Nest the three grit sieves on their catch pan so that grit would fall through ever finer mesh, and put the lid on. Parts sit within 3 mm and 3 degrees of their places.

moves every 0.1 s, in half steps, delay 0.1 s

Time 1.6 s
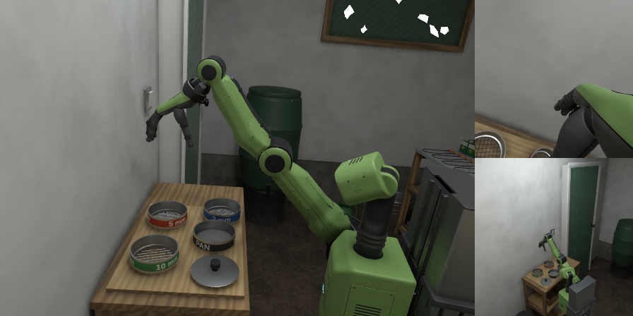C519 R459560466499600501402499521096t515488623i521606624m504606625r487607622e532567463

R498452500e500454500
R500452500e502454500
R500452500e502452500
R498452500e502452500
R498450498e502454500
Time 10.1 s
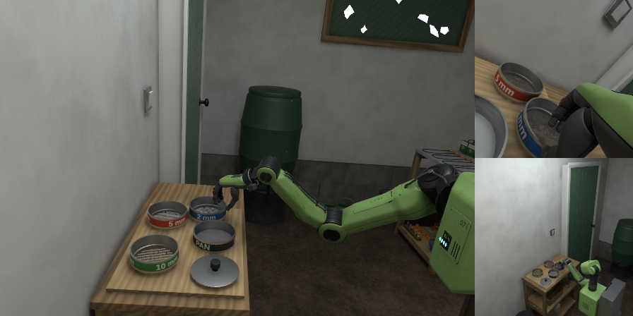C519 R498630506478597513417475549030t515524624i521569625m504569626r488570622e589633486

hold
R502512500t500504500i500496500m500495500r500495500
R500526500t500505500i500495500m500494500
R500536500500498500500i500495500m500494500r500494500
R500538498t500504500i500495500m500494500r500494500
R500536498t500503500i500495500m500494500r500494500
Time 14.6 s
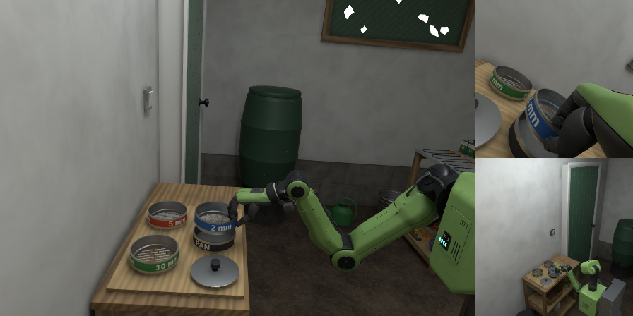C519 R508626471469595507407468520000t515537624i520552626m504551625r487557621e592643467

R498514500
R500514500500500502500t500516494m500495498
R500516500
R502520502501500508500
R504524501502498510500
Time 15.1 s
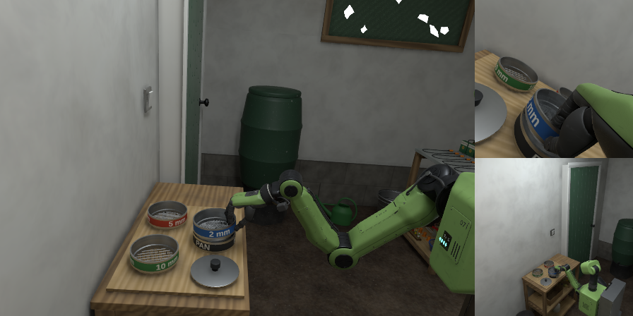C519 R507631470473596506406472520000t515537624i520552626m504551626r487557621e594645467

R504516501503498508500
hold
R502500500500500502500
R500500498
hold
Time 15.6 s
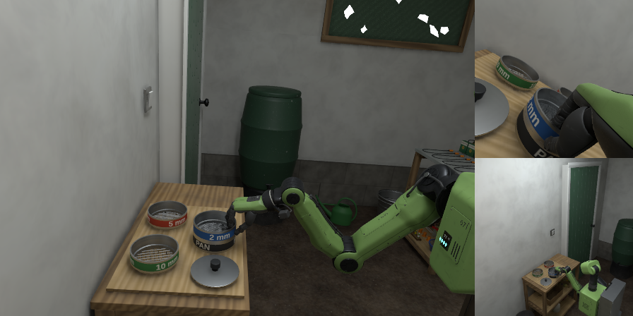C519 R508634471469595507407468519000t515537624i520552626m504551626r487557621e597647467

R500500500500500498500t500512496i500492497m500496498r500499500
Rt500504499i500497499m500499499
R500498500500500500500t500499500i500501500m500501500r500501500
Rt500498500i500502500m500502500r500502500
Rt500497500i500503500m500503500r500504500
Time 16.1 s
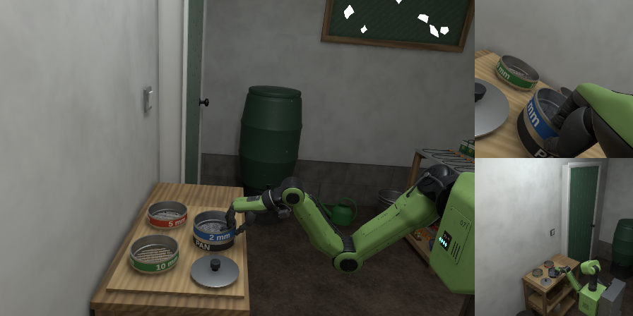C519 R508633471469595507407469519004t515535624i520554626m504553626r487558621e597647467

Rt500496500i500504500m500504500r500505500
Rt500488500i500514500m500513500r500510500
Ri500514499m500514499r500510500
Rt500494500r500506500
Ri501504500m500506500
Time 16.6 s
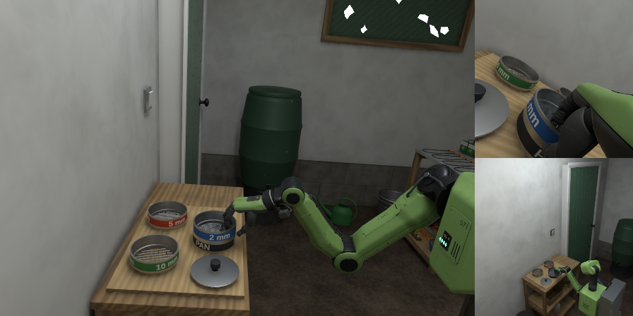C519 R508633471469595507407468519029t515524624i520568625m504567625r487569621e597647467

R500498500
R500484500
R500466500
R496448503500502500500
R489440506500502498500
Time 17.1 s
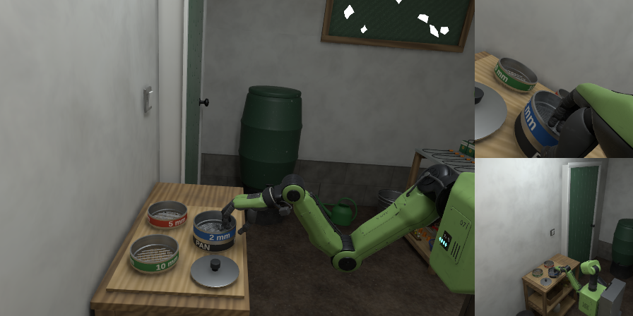C519 R508629471469595507407468520030t515524624i521569626m504570625r487569621e593644468

R476448514499504496500
R461462523499506496500
R443480534499508494500
R426492543499508492500
R415500549497508492500
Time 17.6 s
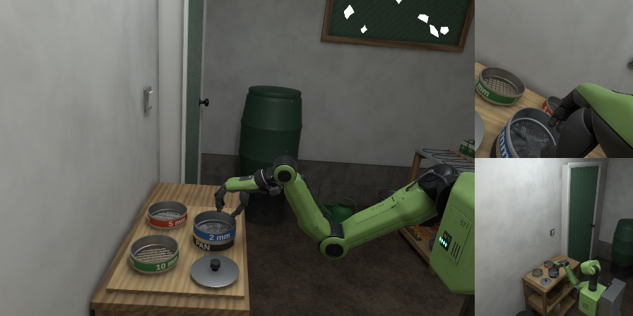C519 R496619478475596508407473525030t515524624i521569626m504570625r487569621e581632470

R409504553497508492500
R411504553497506492500r500501500
R419504550499504492500
R426510545499502494500
R436516541499502496500
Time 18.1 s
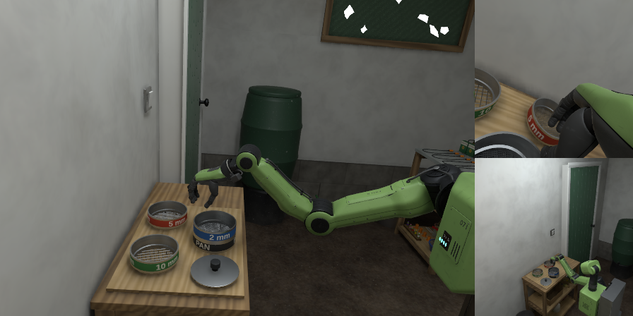C519 R476620489482598506406481530030t515524624i521569626m504570625r487570621e570612473

R451530532499500496500
R463540522500500498500
R478544512
R489538506500500500500
R498524502
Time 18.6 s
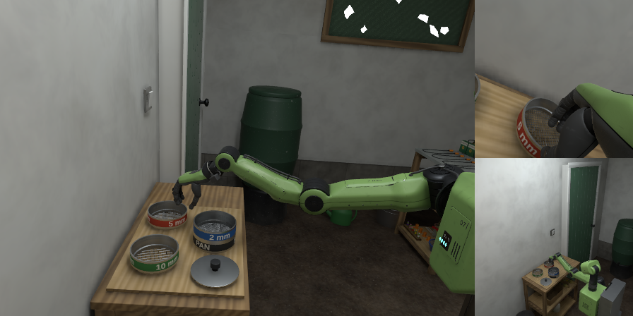C519 R466628495485599505406484530030t515524624i521569626m504570625r487570621e566602473

R500508500
hold
R500500498
R500502498t500504500i500495500m500495500r500496500
R500512498t500505500i500494500
R500524500i500494500m500495500r500496500
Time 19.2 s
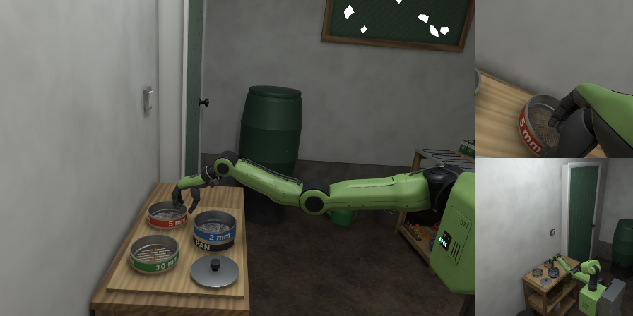C519 R466631495485599505406484530024t515527624i521566626m504566626r487567621e567602473

R500536500t500504500i500494500m500494500r500496500
R500540500t500504500i500494500m500495500r500496500
R500536498i500494500m500494500r500496500
R500528498t500504500i500493500m500494500r500496500
R500516500t500504500i500493500m500494500r500496500
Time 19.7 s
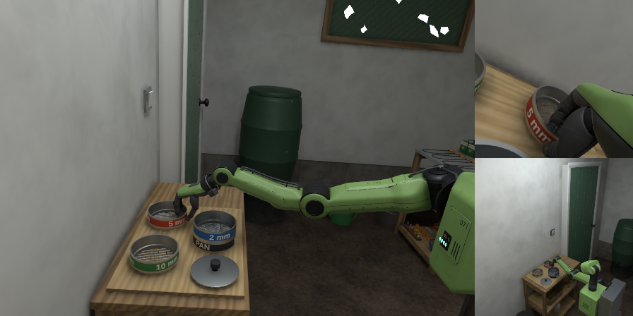C519 R466639495485599505406485530012t515532624i521558626m504559626r487562621e567606473

Rt500504500i500498499m500494499r500496500
Rt500504500m500494500r500496500
Rt500504500r500496500
Rt500505498i500494499m501499499r500489500
Rt501511496i499490498m501498498
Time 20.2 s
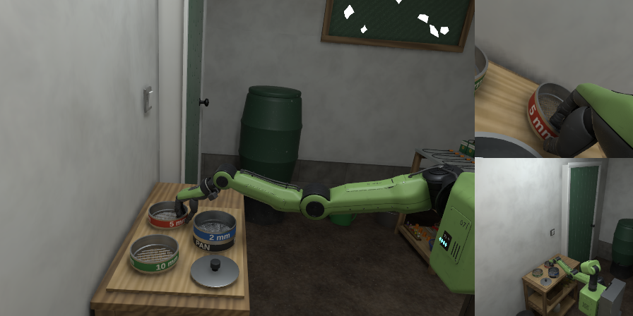C519 R466641495485599505406485530003t515536625i521554625m504552626r487556622e567606473

R502500502t502517493i499488496m501496496r501497499
Rt502518493m500497498r502495498
Rt501519493i499490496
Rr501497499
Rt500518494i499489496r500497498
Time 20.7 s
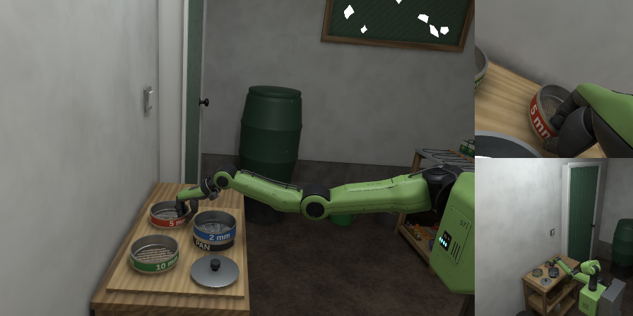C519 R466641496486599505406485530000t516536624i521552625m504551624r487552623e568606473

hold
hold
R500486500501500508500
R499470496505500517500
R503456495509498527500
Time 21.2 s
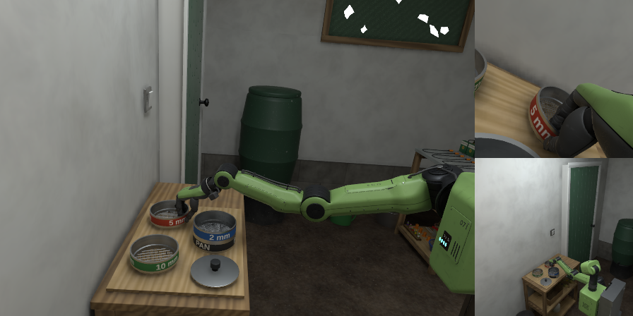C519 R466638495480598507407479530001t516536624i521553626m504551624r487553622e569610473

R511446494511498531500
R521432490508498523500
R530422483t500517493m500498499
R542424473
R559438462500498500500
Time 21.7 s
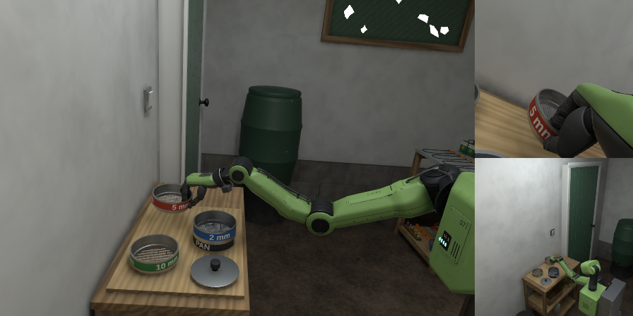C519 R473620491465593511411464527001t516536624i521553626m504551624r487553622e574620474

R575458453500496500500
R589472447500496500500
R598488443500494500500
R600496443500494500500
R594504446500492500500
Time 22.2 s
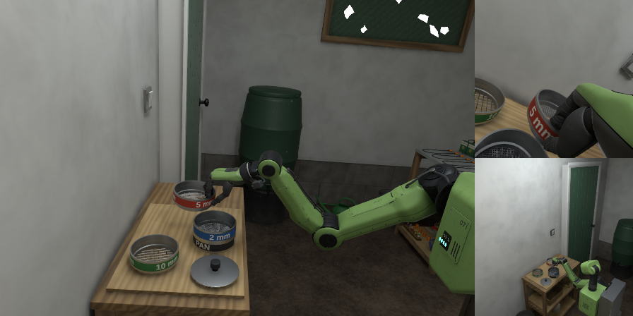C519 R497615477464593509410463524001t516536624i521553626m504551624r487553622e583633471

R583506452500492500500t500516494r501496498
R563510463500494498500
R540510475500494498500
R518506487
R505502495
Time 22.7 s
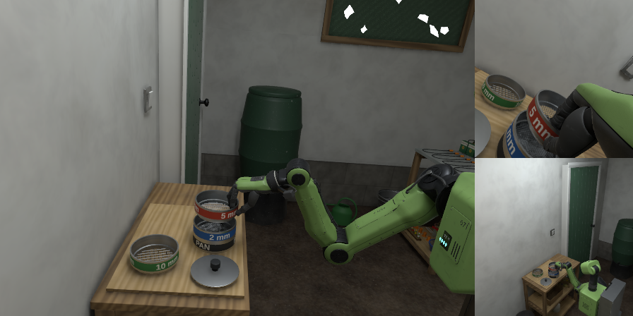C519 R508617471464593508409463520001t516536624i521553626m504551624r487553622e589641468

hold
hold
R493502495496502487500
R487508492492502477500
R489512494493502481500
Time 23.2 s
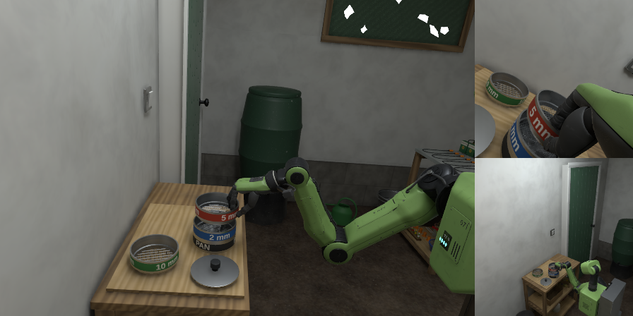C519 R507618470473596505406472521001t516536624i521552626m504551624r487553622e586638467

R496514499
R500514502
R500516502501500504500
R502522502501500508500t499516495i498487495m500499500
R504522501504498512500
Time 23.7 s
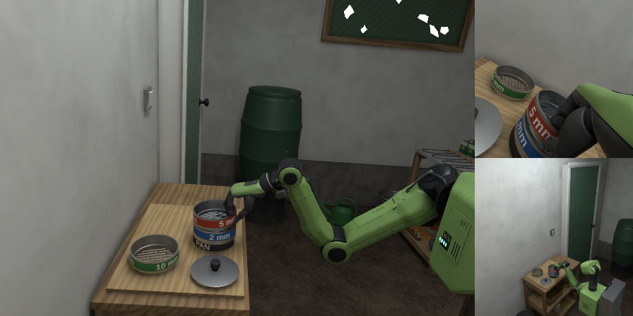C519 R507623469474597504406474522001t516536624i521552626m504551624r487553622e588640466

R506514501
hold
hold
R500500498
Rt500513496i501491497r501497499
Rt500504499i500497499m500499500r500499500
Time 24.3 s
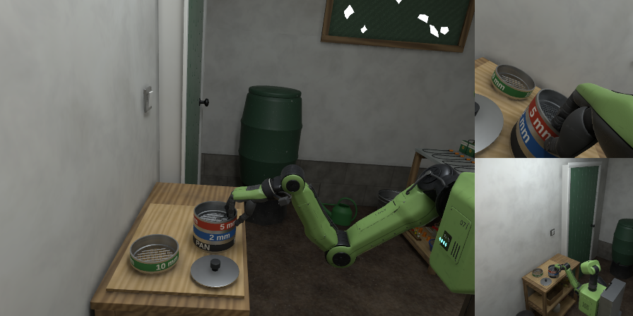C519 R507624469471596505407471521001t515536624i520553626m504551625r487553622e590642467

R500498500t500499500i500501500m500501500r500501500
Rt500498500i499502500m500502500r500502500
Rt500497500i499503500m500504500r500504500
Rt500496500i499504500m500505500r500505500
Rt500489499i500516500m500514500r500511499
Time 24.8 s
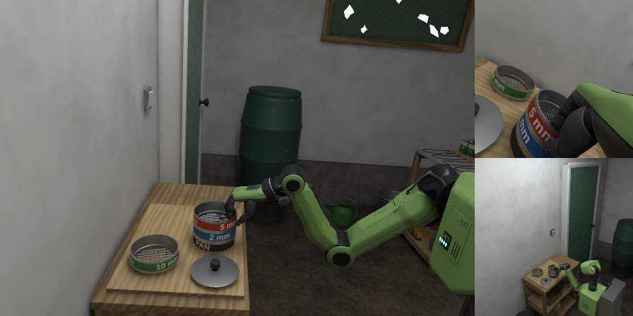C519 R507624469471595505407470521008t515532625i519556626m504555625r487557622e590642467

Rt500491500i501515500m500514501
Rt500495500i502511500r500510500
Ri501503499r500506500
Ri501500499m500502500
R500498500
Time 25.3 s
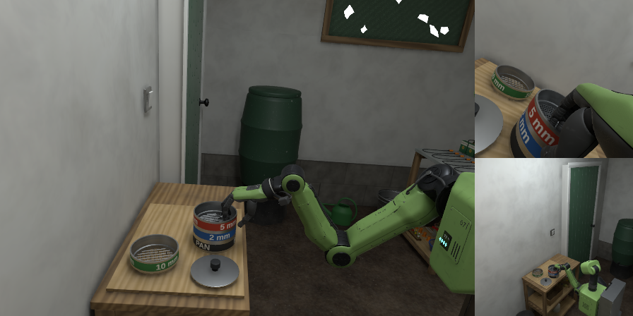C519 R507624469471595506407470521030t515524625i521569625m504569626r487570622e590642467

R500484500
R498466498
R493452495
R484448488500496498500
R466456479500492498500
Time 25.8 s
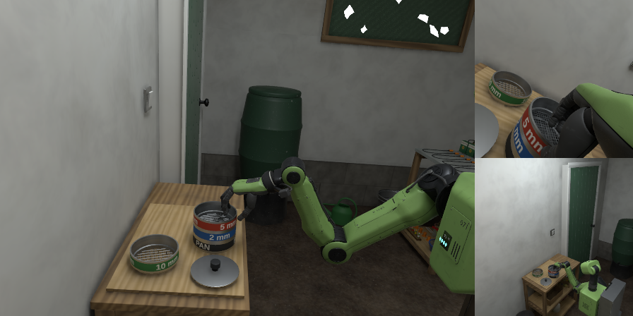C519 R505614468471596505406471519030t515524625i521569625m504569625r487570621e584636466

R446468468500488498500
R428484455500484498500
R414496447500482498500
R408510444500482500500
R408520444502484500500
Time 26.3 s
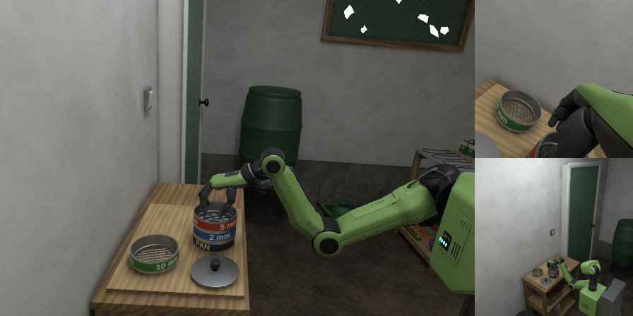C519 R487612457473596501404473507030t515524625i521569625m504569625r487570621e574625457

R417534449502486500500
R430546455500488500500
R448560468500492500500
R464564480
R480558489500498500500
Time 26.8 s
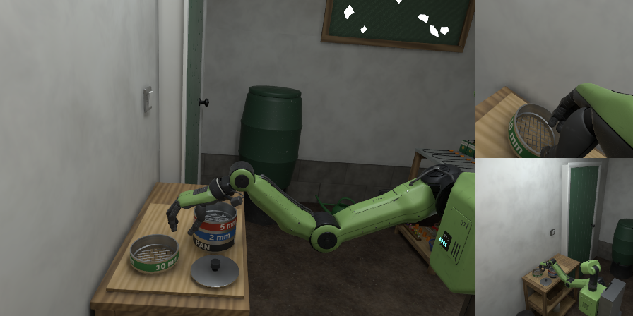C519 R470624447474597500403474498030t515524625i521569625m504569625r487570621e570619451

R491544495
R498524498
hold
hold
hold
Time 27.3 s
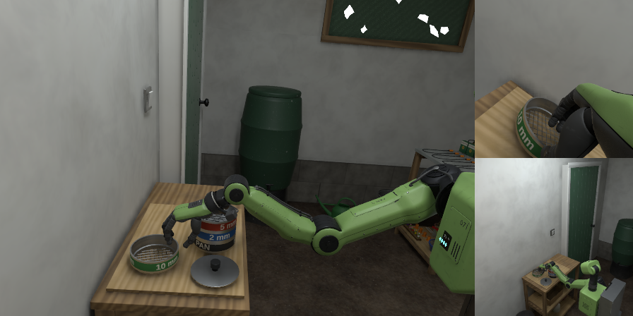C519 R469630446474597499403474497030t515524625i521569625m504569625r487570621e571621451

R500512498t500506500i500496500m500495500r500495500
R500526498
R500536500t500506500i500496500m500494500r500495500
R500536500t500505500i500496500m500494500r500495500
R502536500t500504500i500496500m500494500r500495500
R502530500t500505500i500496500m500494500r500495500
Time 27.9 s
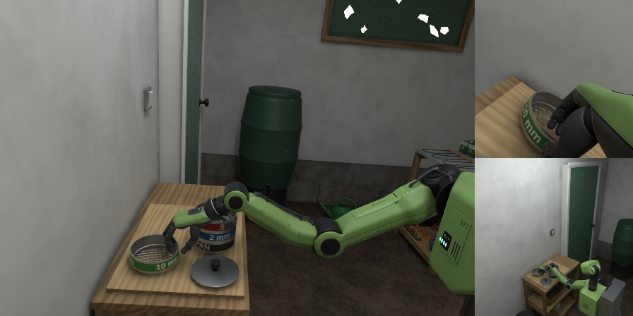C519 R469638446474597499403474497016t515532625i521564625m504562626r487563622e573624450

R500516500t500505500i500496500m500494500r500495500
R500506500t500505500i500496500m500494500r500501500
Rt500505500i500496500m500494500r500502500
Rt500505500i500495500m500495500r500502500
R500500502t500500499i500495500m500499499
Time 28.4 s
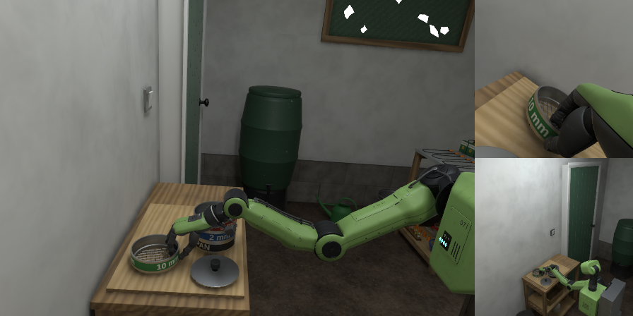C519 R469641446474597499403474497003t515538625i521558625m504554626r487561622e574625450

Rt500500499i500495500
Rt500507498i500498499m500496498r500499500
Rt501515496i500496498m501494498r500498499
Rt502521494i499494497m501493498r500497499
Rt502520493i499491497m501492497
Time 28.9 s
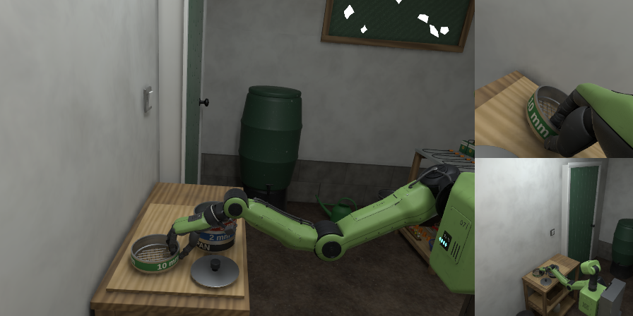C519 R469641446474597500403474498000t515540625i521556625m504554626r487560621e574625451

R500500498i499490496m500491496
hold
hold
hold
R500490498500500512500
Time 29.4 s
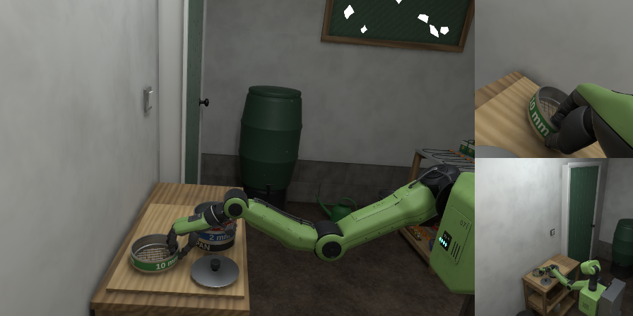C519 R469641446474597499403474497000t515541625i521556625m503554627r487559621e574625450

R501480496500500524500
R503466495500500524500
R506452497499500518500
R506432501500500510500
R513416506
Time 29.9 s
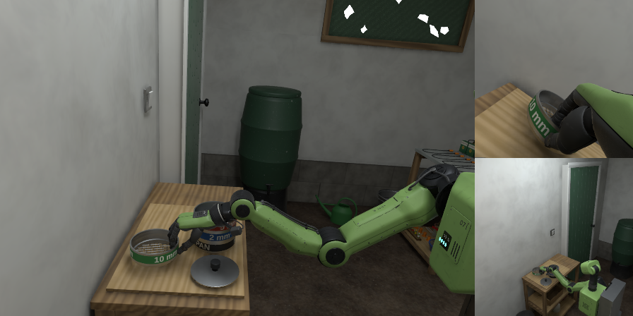C519 R470631446460592499408460497000t515541625i521557626m503553627r487559621e577629450

R521404515500502502500
R534410521500504502500
R545424529500506500500t500517493i500488495
R554438534500508500500
R566458542500510500500
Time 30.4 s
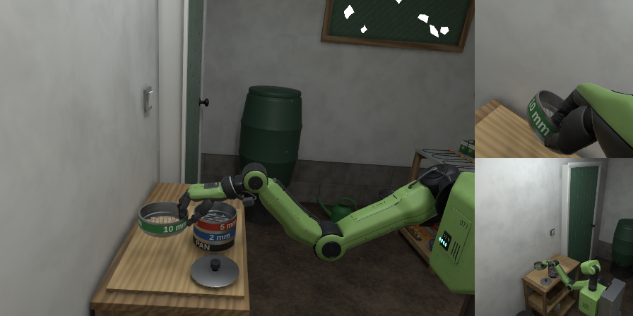C519 R478612451459591501409459501000t515540625i521556626m503553627r487559621e574626453

R579474548500512500500
R586488555500514500500
R588494556500516500500
R583500551500516500500
R572504543500514500500
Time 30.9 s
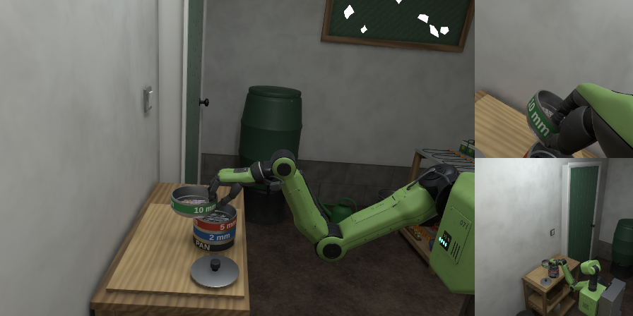C519 R500606465459591506410459513000t515540625i522556625m503553627r487559621e581634463

R552508532500510500500
R534510521502508500500
R518506511
hold
hold
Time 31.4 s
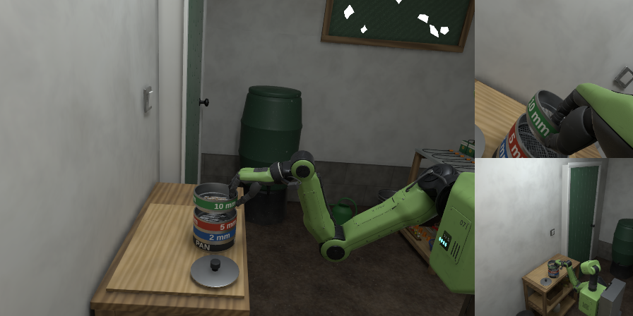C519 R508608470460591509411459518000t515540625i522556625m503553627r487559621e586637468

hold
R500502500502498489500
R500508500503498481500
R498512500502498486500
R498514500
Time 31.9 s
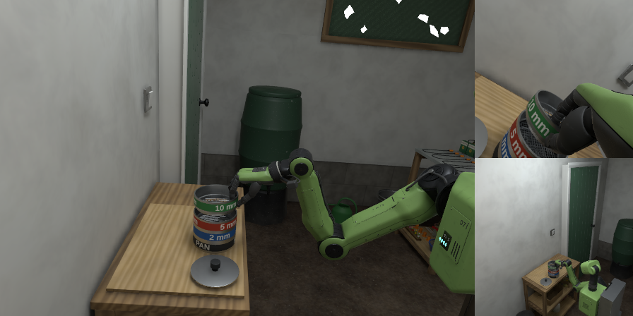C519 R508610470468594509407467517000t515540625i522556625m503553627r487559621e583635467

R500516502
R500518502501500504500
R502520502501500508500
R506524501504500510500
R504516501503500508500
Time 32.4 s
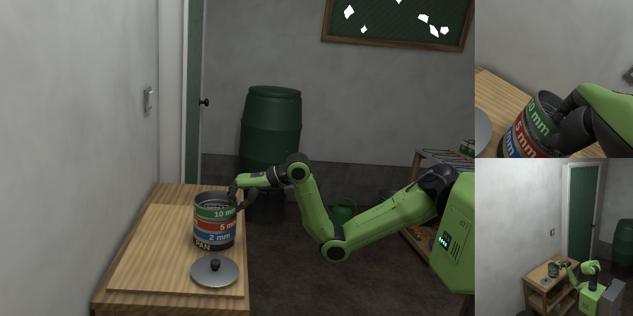C519 R509615470465593510408464516000t515540625i522556625m503553627r487559621e588640467

R502504502501500504500
hold
R500500498
Rt499513496i499492497m501493497
R500498500t500504499i500497499m500498499
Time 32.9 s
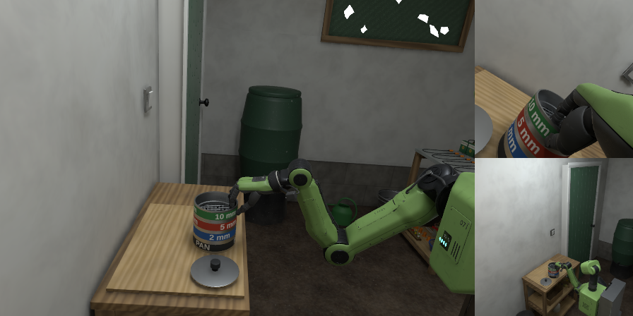C519 R509616470464593510409462516000t515540625i521556625m503554627r487559621e589641468

Rt500499500i500501500m500501500r500501500
R500498500t500498500i500502500m500502500r500503500
Rt500497500i500503500m500503500r500504500
Rt500496500i500504500m500504500r500505500
Rt500488499i500511500m500513499r500511500
Rt500488500i500511500m501513499r500511500
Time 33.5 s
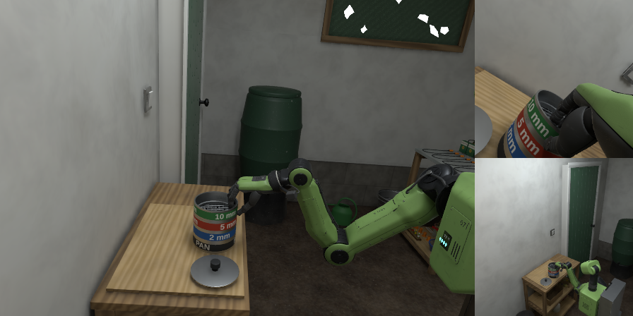C519 R509616470463592510409462516013t515534625i522562626m503560627r487566621e589641468

Ri500507500m501510499r500507500
Rt500496500r501500500
Rr500497500
R500498500t500498500i499501500m500501500r500498500
R500484500t500492500i499507500m500507500r500505500
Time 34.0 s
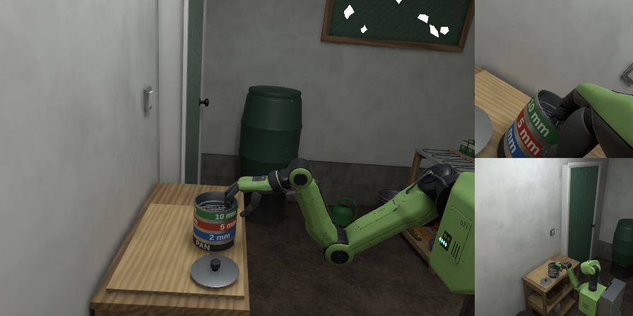C519 R509615470464593510409462516031t515524625i521570626m504570626r487571621e589641468

R500468498t500493500
R496460490500498498500i500505500
R493464481499494496500
R485474460499488492500
R476484441498482488500
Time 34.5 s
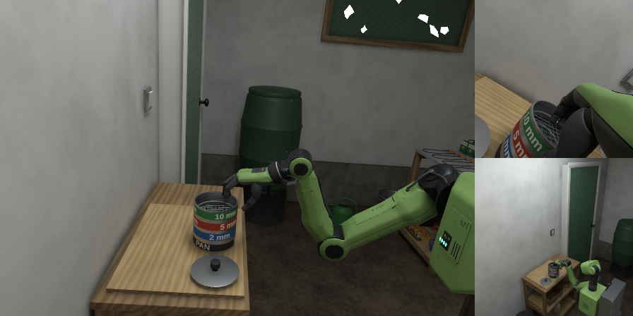C519 R507607465467594508407466511044t515518625i521576626m504577626r488576621e582634464

R467494424497478482500
R464504415496476478500
R466518416496476476500
R469532424498478476500
R473548437498482478500
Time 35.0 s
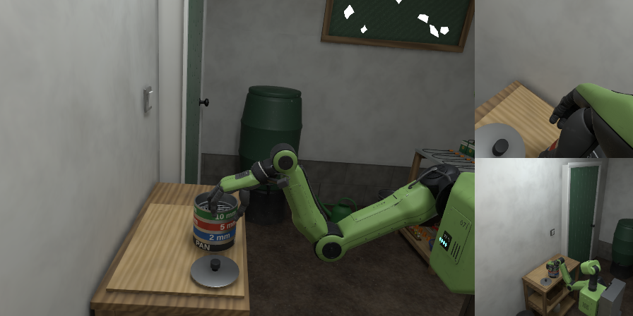C519 R499612444486599501401486492044t515518625i521576626m504577626r488576621e574625450

R477562449499486480500
R484576466501490482500
R490580477501492484500
R496566488500496490500
R497544494499500496500
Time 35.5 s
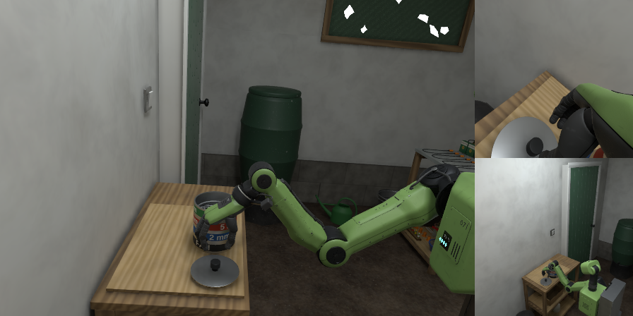C519 R496629437499600501401499484044t515518625i521576626m504577626r488576621e575627445

R500520498500500498500
R500506498
hold
hold
R500508500t500506500i500495500m500495500r500496500
R500520500t500507500i500494500m500494500
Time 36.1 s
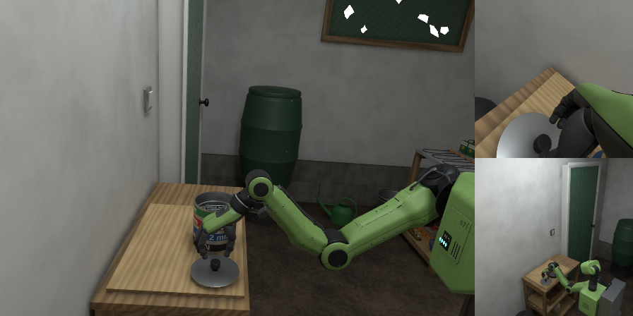C519 R496631437500600500401500484044t515518625i521576626m504577626r488576621e576628444

R500530500i500494500m500494500r500495500
R500532502t500505500i500494500m500494500r500496500
R500530502t500505500i500494500m500494500r500496500
R500524500i500494500m500494500r500496500
Rt500502500i500494500m500494500r500496500
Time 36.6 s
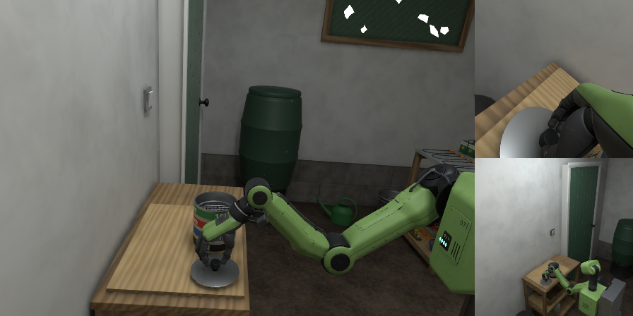C519 R496639437500600500401500484025t515527625i521566626m504567626r488569621e579632445

R500504500t500499500i500499500m500494500r500496500
Rt500504499i500497499m500498499r500492500
Rt501512497i500494498m500498498r500492500
Rt502519495i500491497m500498498
Rt501515496i500493498
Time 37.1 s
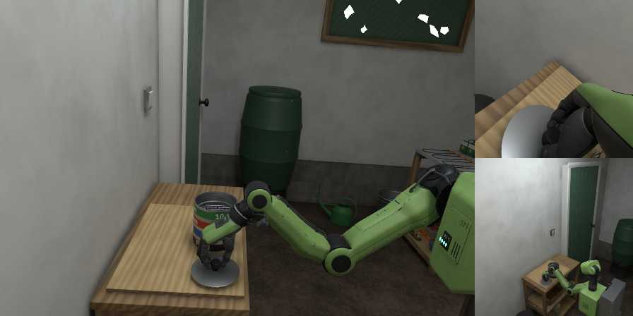C519 R496640437500600500401500484022t515527625i521564626m504563625r488560621e579632445

Ri499492498m500496499
hold
hold
R500486500t501514496i500491497
R500468500i500490497
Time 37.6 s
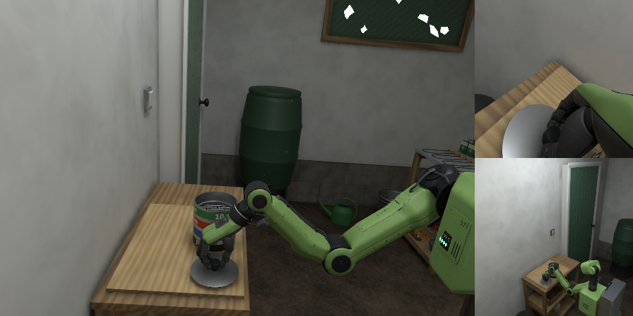C519 R496639437500600500401500484021t515528624i521565626m504564626r488558621e579632445

R500442498t501515496m501495498
R502422498
R500404500t502517495i499489496m501494497
R500392500500502500500
R500392502i499489497
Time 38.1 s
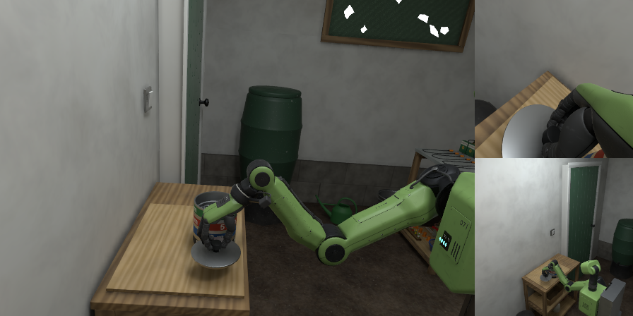C519 R496619437500600500401500485021t515528624i521564625m504564625r488558621e572620445

R499398506500504500500m500495498
R499414520500508500500
R498432537500512500500
R496450560500518500500
R493462578500524500500
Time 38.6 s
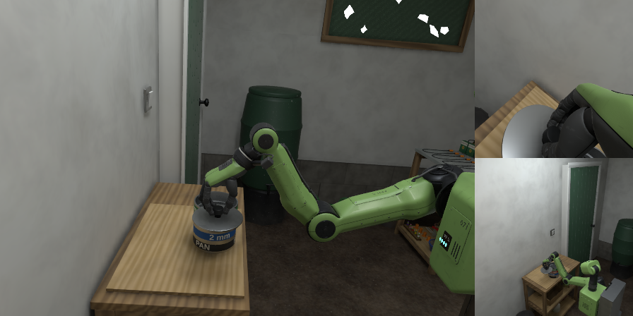C519 R495598445500600500400500494021t515529624i521564626m504564625r488558621e565606449

R492472597500528500500
R491476605500530500500
R492482599500528502500
R494492584500522502500
R496510563500516500500
